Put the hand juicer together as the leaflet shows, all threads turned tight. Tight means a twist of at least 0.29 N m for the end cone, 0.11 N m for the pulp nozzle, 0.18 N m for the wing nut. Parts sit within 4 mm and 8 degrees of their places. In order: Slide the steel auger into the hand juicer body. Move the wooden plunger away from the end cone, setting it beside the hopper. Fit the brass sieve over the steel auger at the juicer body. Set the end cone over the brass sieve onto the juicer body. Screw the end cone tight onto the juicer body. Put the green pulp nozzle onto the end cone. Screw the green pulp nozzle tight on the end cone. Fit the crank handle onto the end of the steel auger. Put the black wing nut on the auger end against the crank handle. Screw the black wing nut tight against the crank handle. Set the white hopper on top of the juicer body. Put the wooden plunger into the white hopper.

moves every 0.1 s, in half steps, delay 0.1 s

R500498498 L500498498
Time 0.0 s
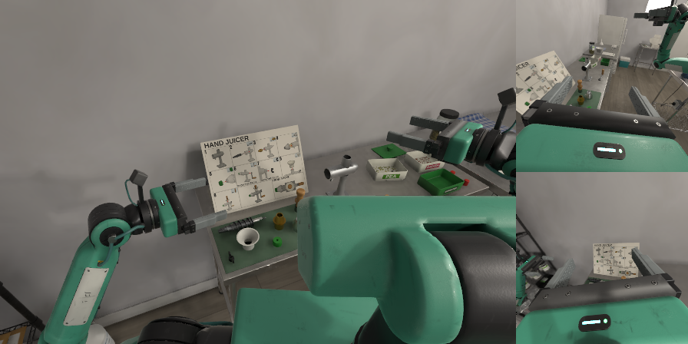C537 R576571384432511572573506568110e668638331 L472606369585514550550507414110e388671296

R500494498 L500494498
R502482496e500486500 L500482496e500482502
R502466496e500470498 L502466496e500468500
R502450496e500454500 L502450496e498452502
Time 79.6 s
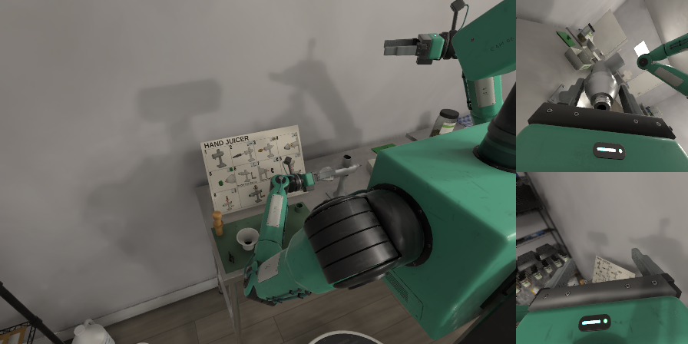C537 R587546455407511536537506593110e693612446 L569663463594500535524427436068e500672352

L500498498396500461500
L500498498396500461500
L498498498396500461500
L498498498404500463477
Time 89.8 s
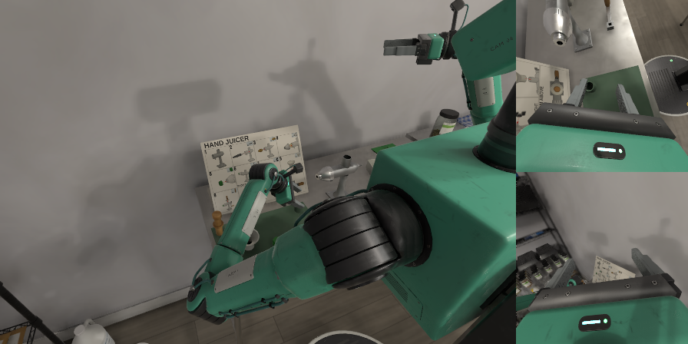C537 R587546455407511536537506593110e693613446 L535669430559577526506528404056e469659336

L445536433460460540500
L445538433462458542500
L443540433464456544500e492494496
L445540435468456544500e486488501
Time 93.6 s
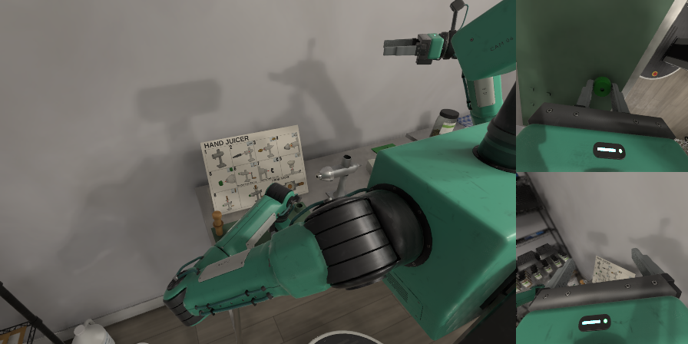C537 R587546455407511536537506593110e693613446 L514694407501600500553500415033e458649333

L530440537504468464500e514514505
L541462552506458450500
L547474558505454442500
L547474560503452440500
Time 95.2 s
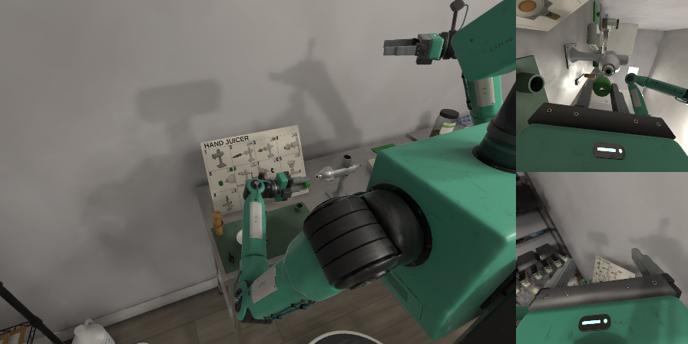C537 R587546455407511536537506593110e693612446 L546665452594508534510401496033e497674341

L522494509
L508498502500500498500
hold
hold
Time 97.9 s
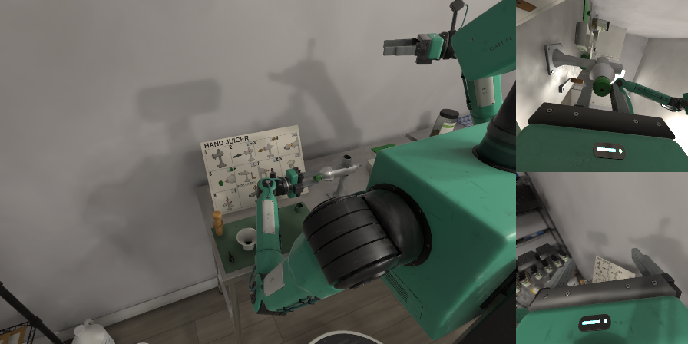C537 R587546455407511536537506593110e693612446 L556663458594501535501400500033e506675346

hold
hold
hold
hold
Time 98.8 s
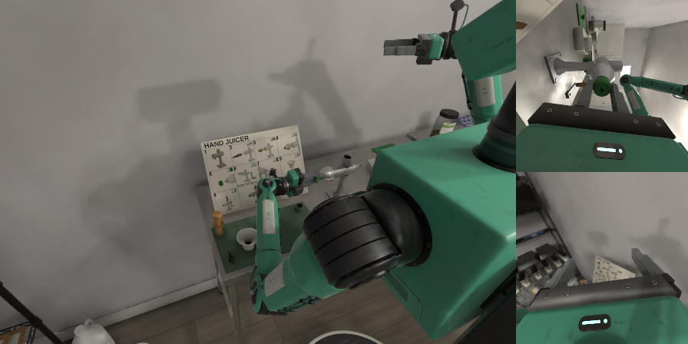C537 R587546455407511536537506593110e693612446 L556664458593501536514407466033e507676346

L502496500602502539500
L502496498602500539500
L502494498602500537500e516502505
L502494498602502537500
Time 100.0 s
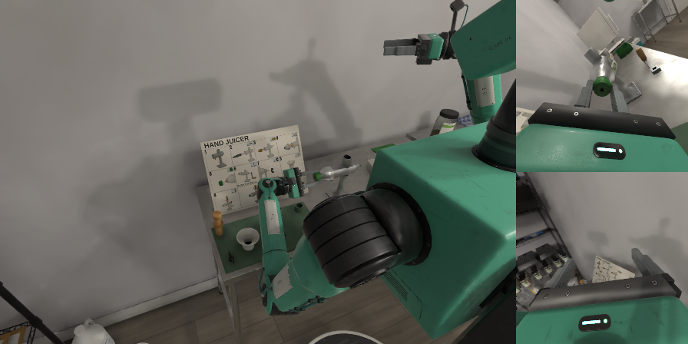C537 R587546456407511536537506593110e693612446 L556664458593501536518585450033e513677347

L498494492561502523500e502498504
L498494492525502511500
L498494492506502502500
hold
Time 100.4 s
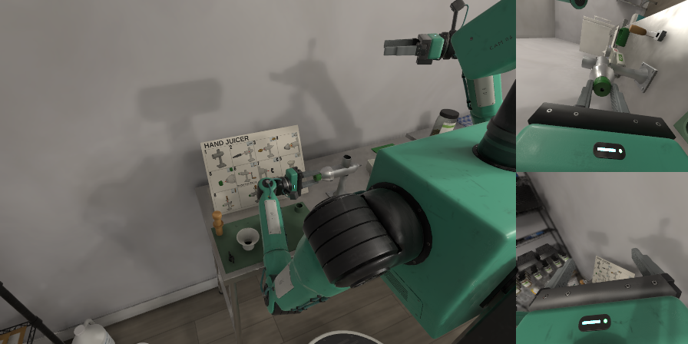C537 R587546456407511536537506593110e693612446 L556663458593501536502600493033e514677347

hold
L500498496500500500500
hold
hold
hold
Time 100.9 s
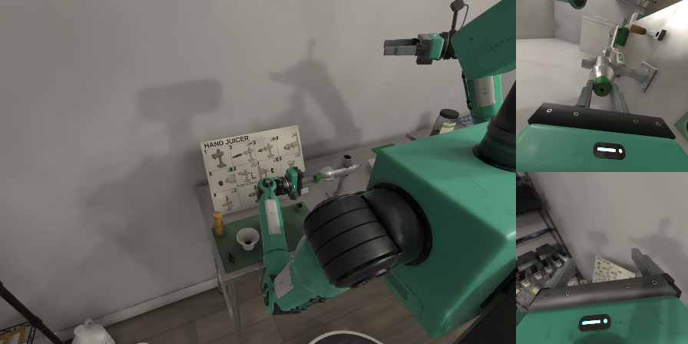C537 R587546455407511536537506593110e693612446 L556663458593501536502600493033e514677347

L500498498
hold
hold
hold
L500498496500500500510
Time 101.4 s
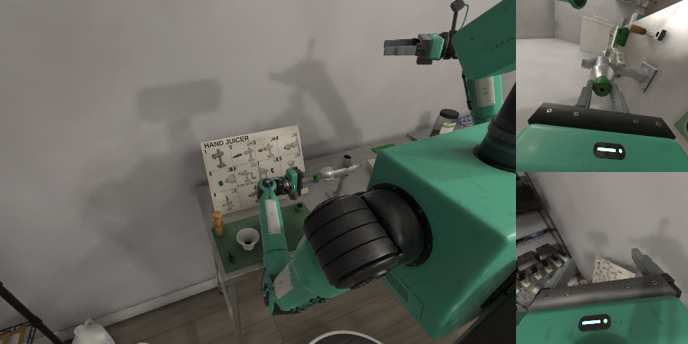C537 R587546455407511536537506593110e693612446 L556663458593501536502600493033e514677347

L498496494498500498500
L498494492488502495500
L498496494453502482500
L498498496418500468500
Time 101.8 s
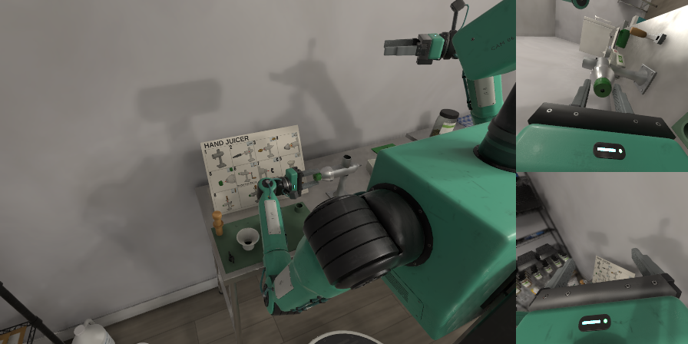C537 R587546455407511536537506593110e693612446 L556663458594501535507598480043e513677347

L498498498398498461500e494498502
L498498498392500459500
L500498498394500459500
L500500498392500459500e494498502
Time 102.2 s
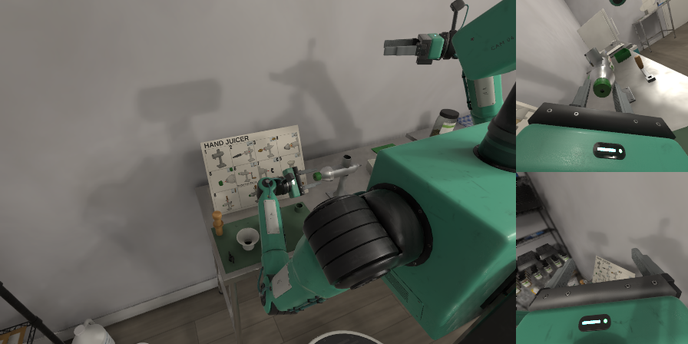C537 R587546455407511536537506593110e693612446 L556663458594501535530552420043e511676347

L500500496394498459500
L500498496392498459500
L500498496394500459500e490498502
L500498498394500459500
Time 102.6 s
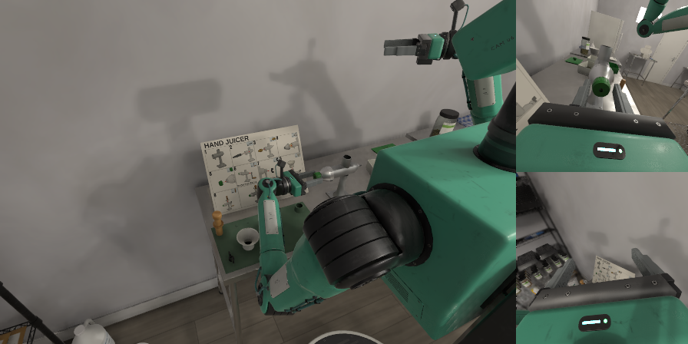C537 R587546455407511536537506593110e693612446 L557663458594501535535483408043e510676346

L500498498392498459500
L498498498392498459500e490496500
L498498496392500457500
L500498496394500457500
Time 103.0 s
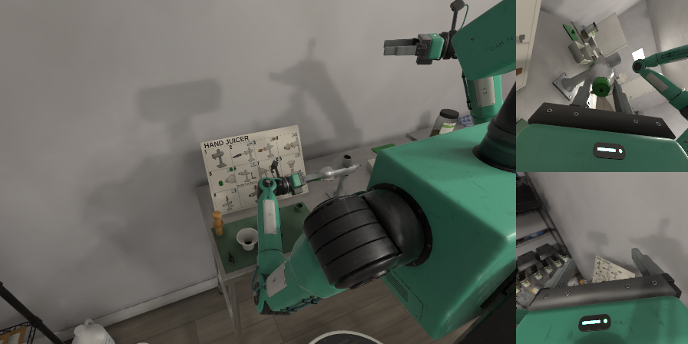C537 R587546455407511536537506593110e693612446 L557663458594501535520416449043e508676346

L500498498394500459500e486496503
L500498498392500459500
L500498498392500459500
L500498498398498463477e486494503
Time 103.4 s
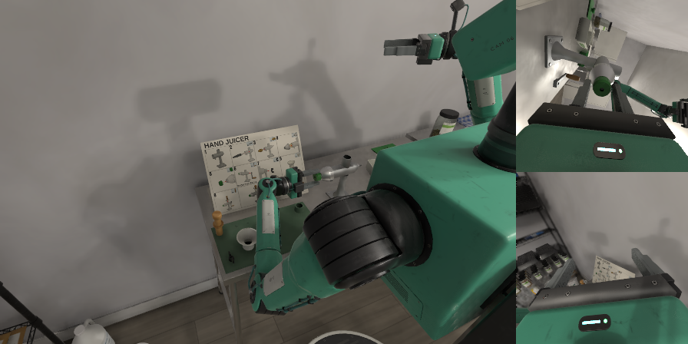C537 R587546455407511536537506593110e693613446 L557663458594500535492403523043e505675346

L500498496433500475500
L498498496478500491500
L500498496535500514500
L500498496582500532500
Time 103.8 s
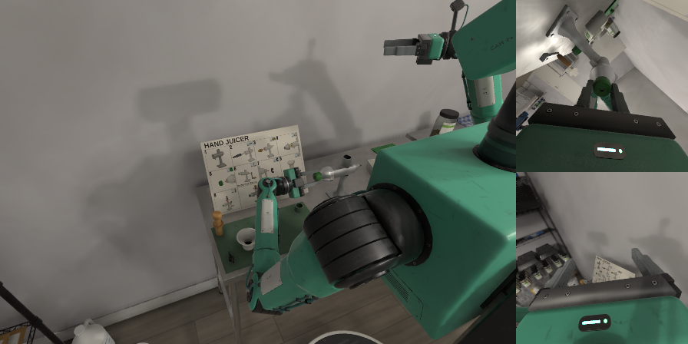C537 R587546455407511536537506593110e693612446 L557663458594501535480419555033e503674346

L500498496604502539500e520504505
L500496496608502541500
L500496496610502541500
L500496496610502543500
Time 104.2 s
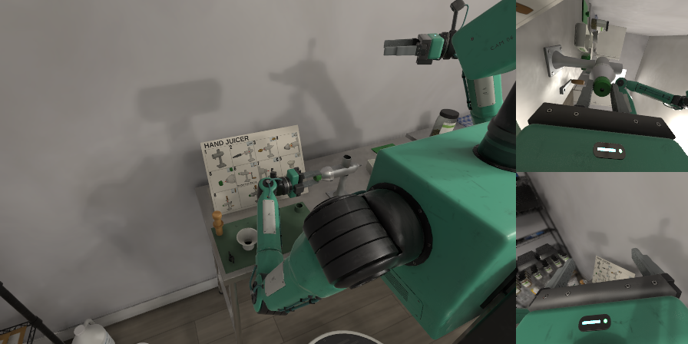C537 R587546456407511536537506593110e693612446 L557663458594501535506401486033e506675346

L500496496610502541500e516502507
L500494496610502541500
L500494496610500541500
L500494496610502541500e514502505
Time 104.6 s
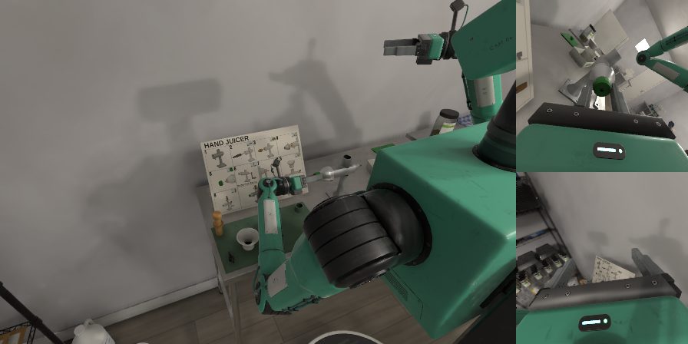C537 R587546456407511536537506593110e693612446 L557664458593501535532454417033e509676346

L500494496610502541500
L500494496610502541500
L500494494610502541500e512500505
L500494494610502541500
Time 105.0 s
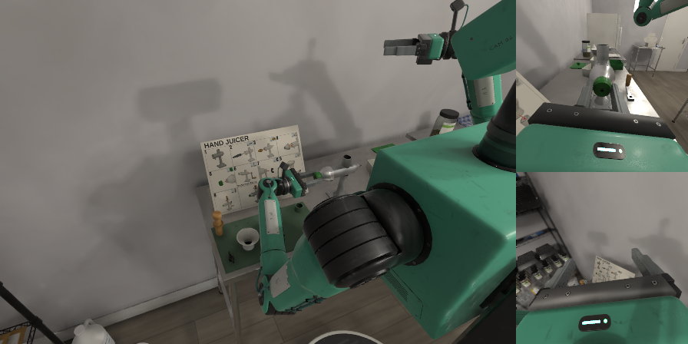C537 R587546456407511536537506593110e693612446 L557664458593501536535525410033e511677347

L500494494610504541500
L500494492608504541500e508500508
L500494492608504541500e510500507
L502494492602504539500e508498508
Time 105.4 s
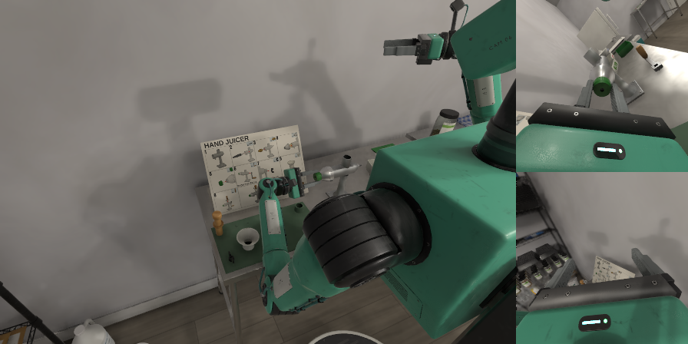C537 R587546456407511536537506593110e693612446 L557664458593501536516588456033e513677347

L502494492567504525500
L502496492527502511500
L502496492504502502500
hold
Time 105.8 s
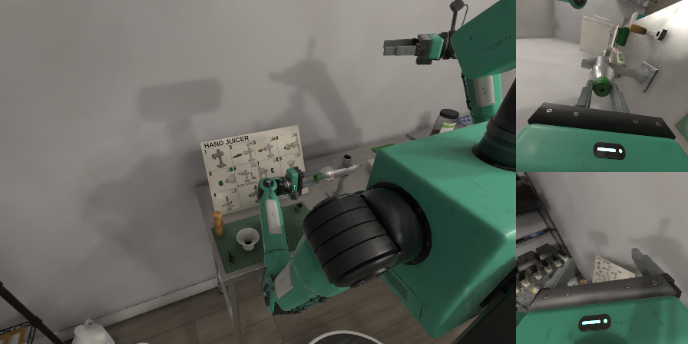C537 R587546456407511536537506593110e693612446 L557663459593501536502600494033e515677347

L500498496500500500500
hold
hold
hold
L498498498500500500500
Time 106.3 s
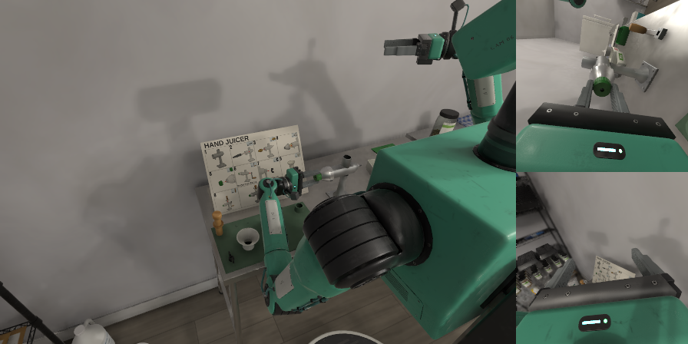C537 R587546455407511536537506593110e693612446 L557663459593501536502600494033e515677347

hold
hold
hold
L500498496500500500510
L500496494496502498500
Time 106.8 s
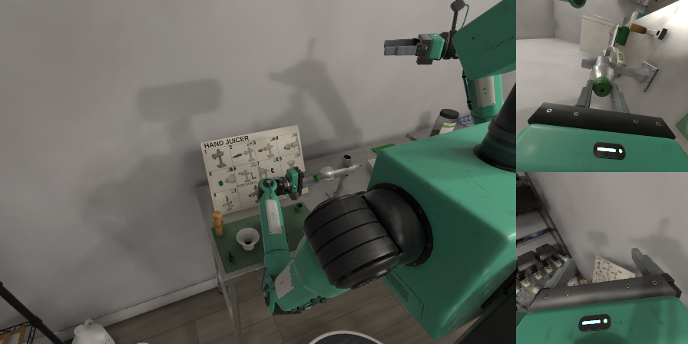C537 R587546455407511536537506593110e693612446 L557663459593501536501600494033e515677347

L500496492486502495500
L500496494453502482500
L500498496418500468500
L500498498398500459500e496498504
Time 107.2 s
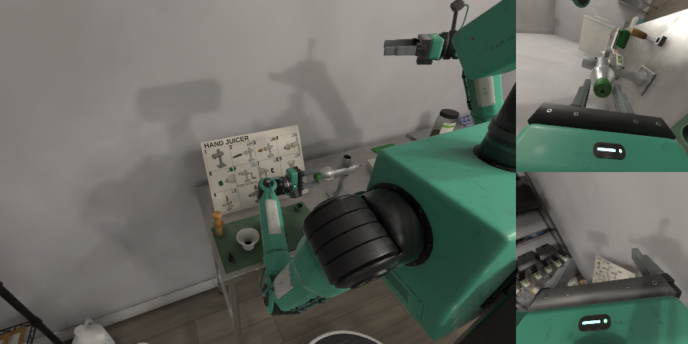C537 R587546455407511536537506593110e693612446 L557663458594501535507598480043e514677347

L498500496392498459500
L498498496392500459500e496498502
L498498496394500459500
L500498498394498459500
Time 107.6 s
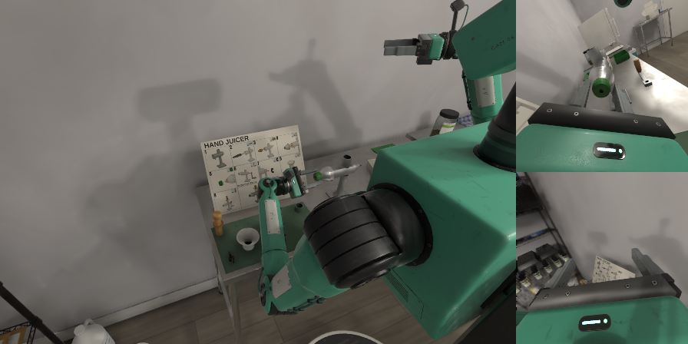C537 R587546455407511536537506593110e693612446 L557663458594501535529552420043e512677347

L500498498392498459500
L500498498392498459500e494498502
L498498496394500459500
L500498496394500459500
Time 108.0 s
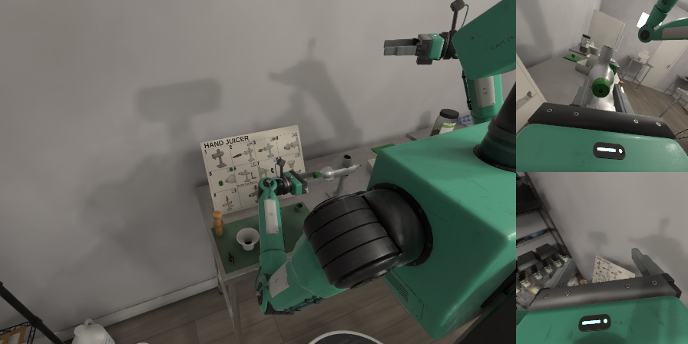C537 R587546455407511536537506593110e693612446 L557663458594501535534473410043e510676347

L498498498394498459500
L498498498394498459500e492498502
L498498498394498459500
L500498496394500459500
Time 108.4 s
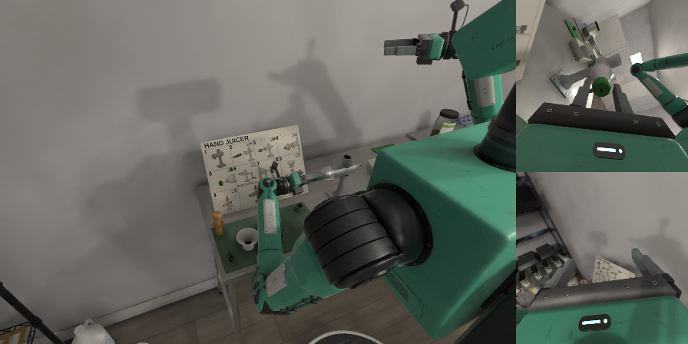C537 R587546455407511536537506593110e693612446 L557663458594501535517412457043e508676347

L500498496400500461477
L500498498433500473500e494496502
L498498498476500491500
L498496498535500514500
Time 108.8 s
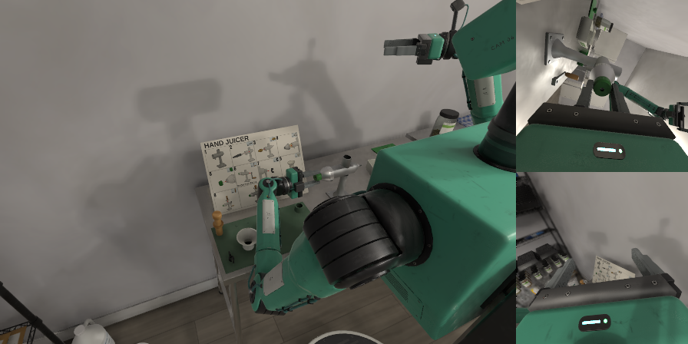C537 R587546455407511536537506593110e693612446 L557663458594500535492403523033e505675346

L498496498582500532500
L498496498606500539500e518504505
L498496498610500541500
L500494498610500541500
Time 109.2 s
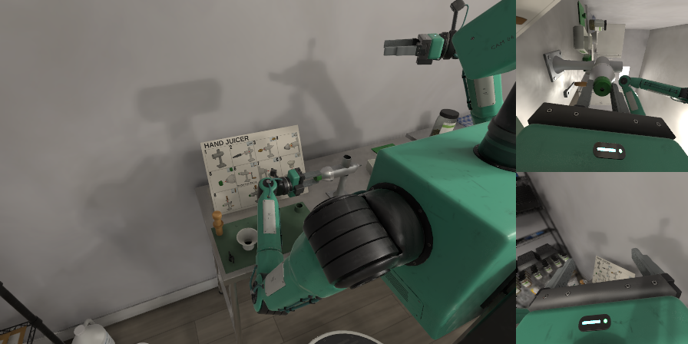C537 R587546455407511536537506593110e693612446 L557664458594501535510403477033e507675346

L500494498608502541500e514502507
L500494498610502541500
L500492496610502541500
L500492496610502541500e514500505
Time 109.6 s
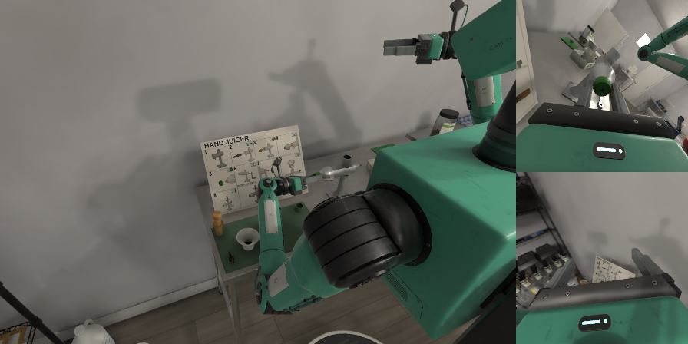C537 R587546456407511536537506593110e693612446 L557664458594502535532454417033e510676347

L500492496612502541500
L500492494610502539500
L500492494610502539500
L502492494610504539500e512500507
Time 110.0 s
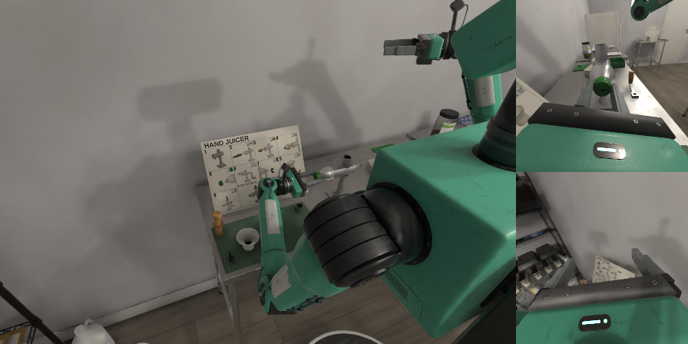C537 R587546456407511536537506593110e693612446 L557664458593502536533535412033e512677347

L502492492610504541500e514500509
L502494492608504541500e510500507
L502494492602504539500e506498506
L502494492567502525500
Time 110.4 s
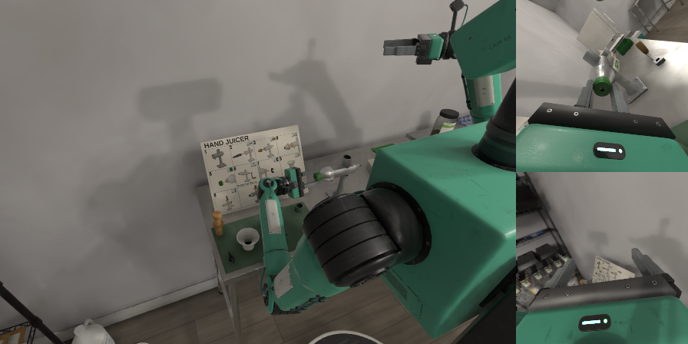C537 R587546456407511536537506593110e693612446 L557664459593501536509596474033e515677347

hold
L502496492504502502500
hold
L500498496500500500500
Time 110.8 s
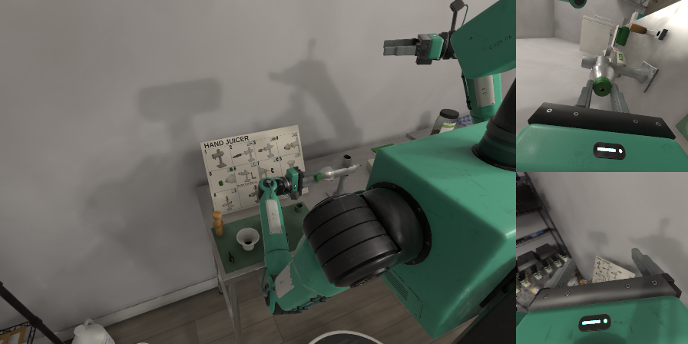C537 R587546456407511536537506593110e693612446 L557663459593501536502600494033e515677347

hold
hold
hold
L500498498500500500500
hold
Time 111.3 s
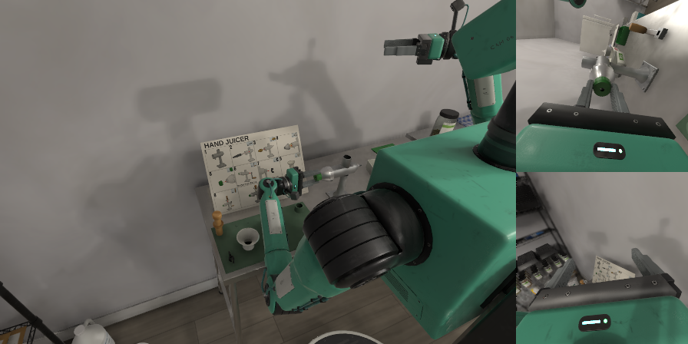C537 R587546455407511536537506593110e694612446 L557663459593501536502600494033e515677347

hold
hold
L500498496500500500510
L500496494496502498500
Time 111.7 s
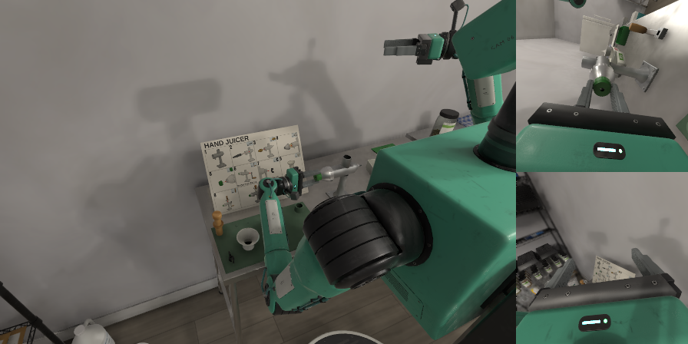C537 R587546455407511536537506593110e693612446 L557663459593501536502600494034e515677347

L500498492486502495500
L500498494453502482500
L500498496418500468500
L500498496400500461500e496498502
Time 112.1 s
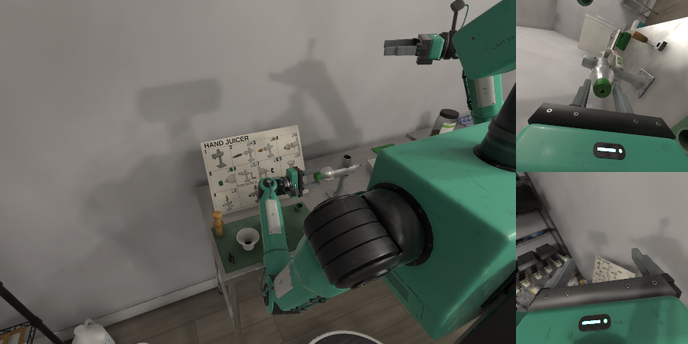C537 R587546455407511536537506593110e694612446 L557663458594501535510596472043e514677347

L500498496396500461500
L498498496396500461500
L498498498396498461500e494498502
L498500498396498459500
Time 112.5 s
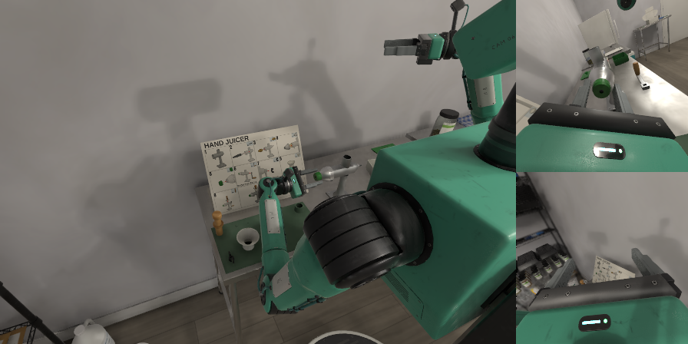C537 R587546455407511536537506593110e694612446 L557663458594501535532537413043e512676347

L500498498396498459500
L498498496396500461500e490498502
L500498496398500461500
L500498498396500459500
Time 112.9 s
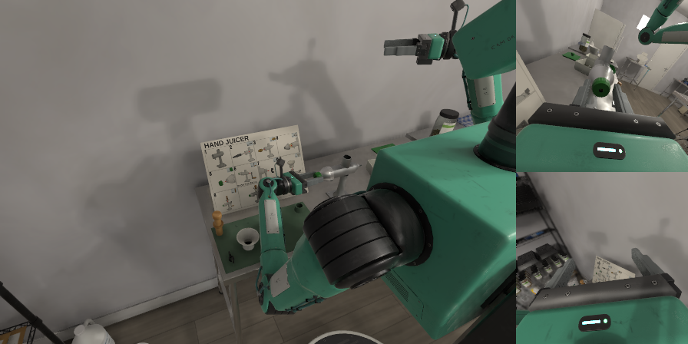C537 R587546455407511536537506593110e693612446 L557663458594501535532459414043e510676347

L500498498396498461500e490496502
L498498496396498461500
L498498496396498461500
L498498498398500459500e488496503
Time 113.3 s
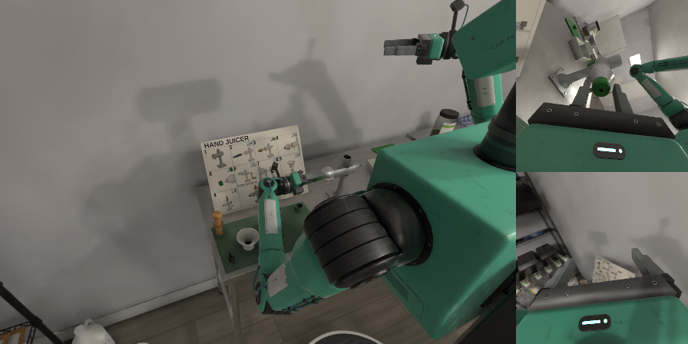C537 R587546455407511536537506593110e693612446 L557663458593501535513406468043e508676346

L500496498398500459500
L500498498396500461500e490496502
L498498496402500465477
L498498496435500475500
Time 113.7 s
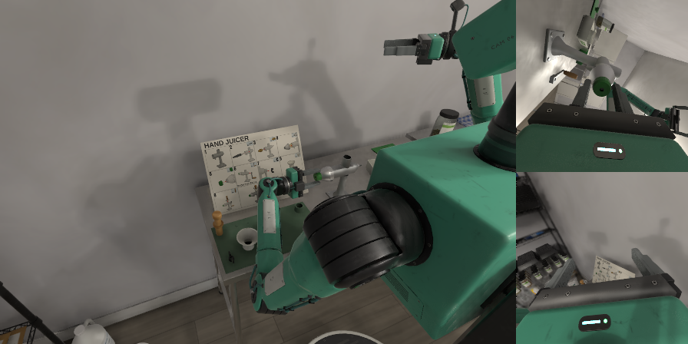C537 R587546455407511536537506593110e694612446 L557663458594501535486409539033e505675347

L498498498471500487500
L498498498492500496500
hold
hold
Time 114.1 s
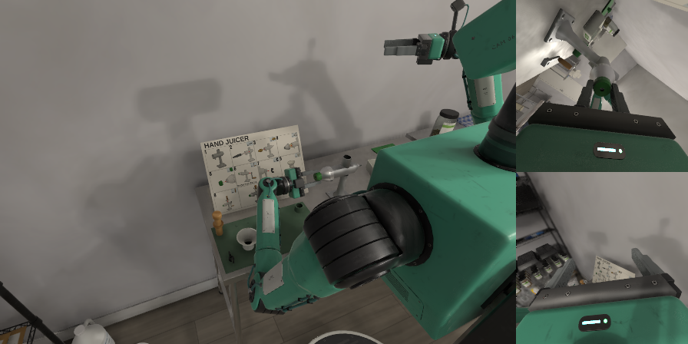C537 R587546455407511536537506593110e694612446 L557663458594501535482416551033e504675347

L500498498543500516500
L500498498584500532500
L500498498604500539500e518506503
L500496498602500539500
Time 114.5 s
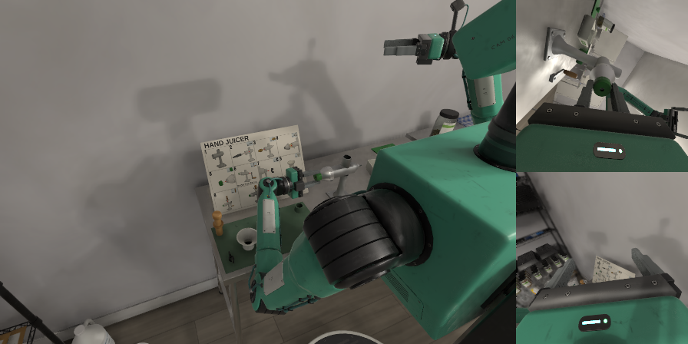C537 R587546455407511536537506593110e694612446 L557663458594501535495402516033e505675347

L498496498604500539500
L498496498606500539500e516500505
L498494498606500539500
L500494498606502539500
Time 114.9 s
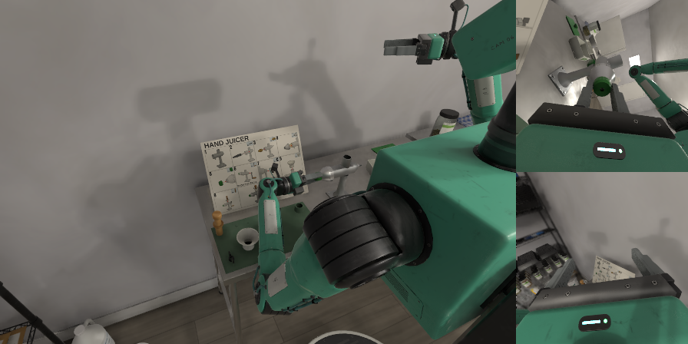C537 R587546456407511536537506593110e693612446 L557664458594501535521419446033e508676347

L500494496606502539500e512502507
L500494496604502539500
L500492496604502537500
L500492496600502535500e512500505
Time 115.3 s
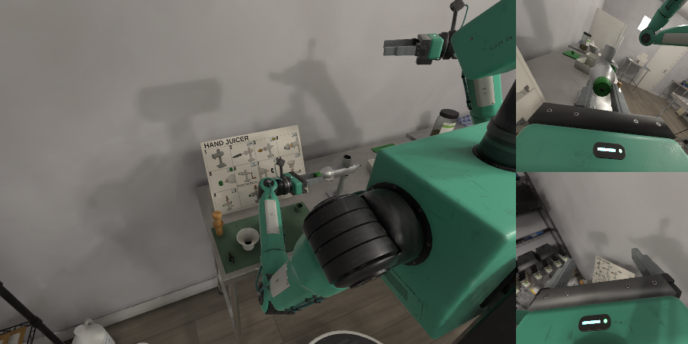C537 R587546456407511536537506593110e693612446 L557664458593502536536494407033e511676347

L500492494579502528500e514500505
L500492494555502519500
L500492494541502514500
L500494494537502512500
